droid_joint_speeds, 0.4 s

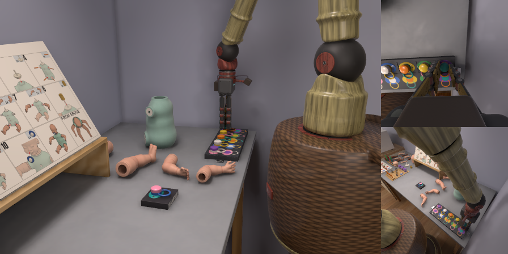R joints 58 8 40 102 1 30 -42, 276 -396 47, 0 1 -100, -30 -95 -1, 25. Torso joints 245. Base. Camera 460 936 437, -3 -96 -29, -100 4 -1

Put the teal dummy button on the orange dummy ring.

[0.00, 0.04, 0.03, -0.01, 0.00, -0.05, 0.00, 0.89, 0.000, 0.000, 0.000, 0.000]
